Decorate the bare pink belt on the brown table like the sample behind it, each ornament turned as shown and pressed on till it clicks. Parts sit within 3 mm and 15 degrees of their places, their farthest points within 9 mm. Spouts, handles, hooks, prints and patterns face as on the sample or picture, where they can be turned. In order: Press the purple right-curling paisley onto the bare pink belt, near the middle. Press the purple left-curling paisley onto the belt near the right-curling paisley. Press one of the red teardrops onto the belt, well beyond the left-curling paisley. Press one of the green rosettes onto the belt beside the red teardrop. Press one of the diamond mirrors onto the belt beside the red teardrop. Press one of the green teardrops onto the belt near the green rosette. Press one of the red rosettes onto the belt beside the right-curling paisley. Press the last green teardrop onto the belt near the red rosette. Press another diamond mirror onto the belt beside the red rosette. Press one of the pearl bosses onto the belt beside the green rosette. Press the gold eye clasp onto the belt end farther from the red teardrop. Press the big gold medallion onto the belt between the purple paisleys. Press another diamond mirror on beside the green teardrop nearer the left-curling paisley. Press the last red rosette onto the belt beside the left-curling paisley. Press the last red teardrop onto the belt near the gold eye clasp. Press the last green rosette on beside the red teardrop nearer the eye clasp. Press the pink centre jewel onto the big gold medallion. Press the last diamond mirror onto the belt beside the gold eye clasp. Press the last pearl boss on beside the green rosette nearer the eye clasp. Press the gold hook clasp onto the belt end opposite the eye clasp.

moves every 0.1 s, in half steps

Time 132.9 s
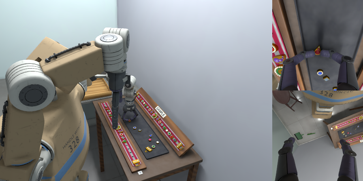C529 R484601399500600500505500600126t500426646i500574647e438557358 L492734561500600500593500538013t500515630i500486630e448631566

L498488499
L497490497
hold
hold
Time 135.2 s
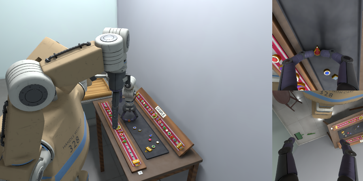C529 R484601399500600500505500600126t500426646i500574647e438557358 L491735561500600500599500512014t500515631i500484631e448631566

Lt500500498i500505497
L498494499t500497497i500506497
L498484499t500496498
L498472496
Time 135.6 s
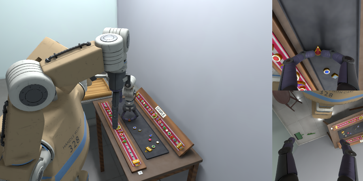C529 R484601399500600500505500600126t500426646i500574647e438557358 L491733561500600500599500512013t500516630i500486630e448631566

L499464486500492500500i500506498
L498460472500482500500t500496498i500507497
L501466443500462500500t500495498i500508496
L502476415500444500500t500494497i500509495
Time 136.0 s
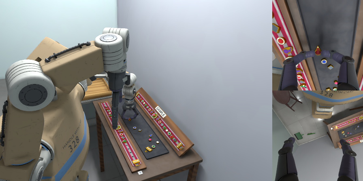C529 R484601399500600500505500600126t500426646i500574647e438557358 L491726553500600500595499530013t500516630i500486630e446630567

L505486392500430500500t500493497i500510495
L504492378500418500500i500511494
L503498374499414502500t500492496i500512494e577502465
L504498372497412500500i500513493e587500453
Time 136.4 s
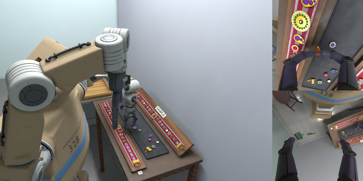C529 R485601399500600500505500600126t500426646i500574647e438557358 L493726528500600501564499577013t500516630i500486630e458630562

L503498374498414499500t500491495
L504496372498412499500t500490494i500514492
L504496372498412499500i500515492
L503498374497414500500t500489494i500516491e585506409
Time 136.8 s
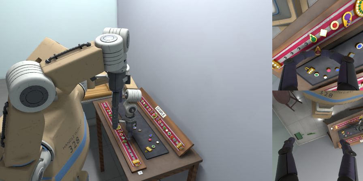C529 R484601399500600500505500600126t500426646i500574647e438557358 L494726502500600501508499600013t500516631i500486630e477632548

L503498382497420500500t500489493e576498405
R497498497 L503500398498430499500i500517490e560504412
L501502428500448500500i500516490e538510437
L499502457499470502500t500489494i500515491e519506466
